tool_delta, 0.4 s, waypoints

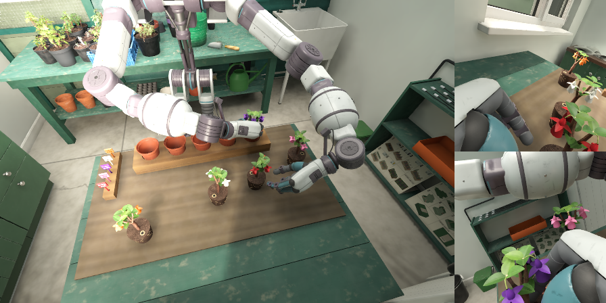R 102 611 653, 24 64 73, 95 0 -31, 7, tips 21 38 153, 24 76 155, 9 54 93. L 164 631 406, -66 64 39, 51 -1 86, 22, tips 21 -28 153, 22 -87 155, 9 -54 93. Base. Camera 733, -1 76 64, 100 1 0

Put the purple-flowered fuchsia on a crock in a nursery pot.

R500500500500500500494t500504500i500494500m500500500 L500500500500500500501t500500500i500500500m500500500
